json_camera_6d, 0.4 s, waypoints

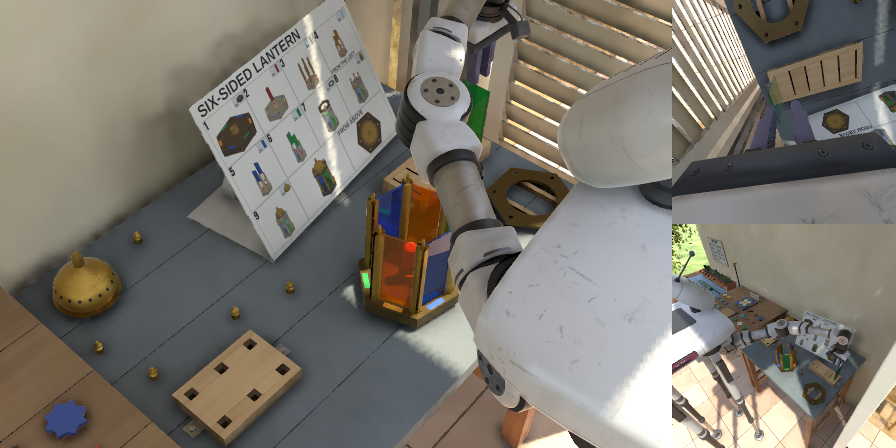R 250 -266 1538, 0 70 71, -71 50 -49, 21. Base. Camera 1123, 1 -69 -72
{"arm": {"position": [0.250, -0.266, 1.538], "rotation": [0.705, 0.503, -0.500, -0.709, 0.504, -0.493], "gripper": 0.021}, "base": [0.000, 0.000, 0.000]}

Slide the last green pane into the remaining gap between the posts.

{"arm": {"position": [0.254, -0.267, 1.572], "rotation": [0.747, 0.484, -0.456, -0.665, 0.539, -0.517], "gripper": 0.021}, "base": [0.000, 0.000, 0.000]}
